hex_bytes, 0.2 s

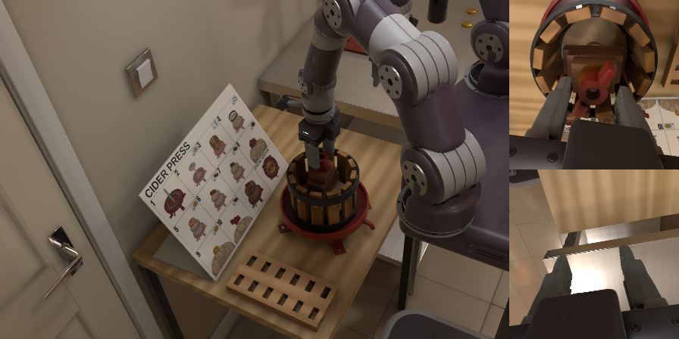R 227 967 1193, 0 100 0, -86 0 51, 55. L 37 985 977, 0 100 0, -64 0 -77, 50. Base. Camera 1219, -9 72 69, 99 12 0

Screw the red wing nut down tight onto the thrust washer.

80080080080080080069A8AE9466A68008076C0777800800800
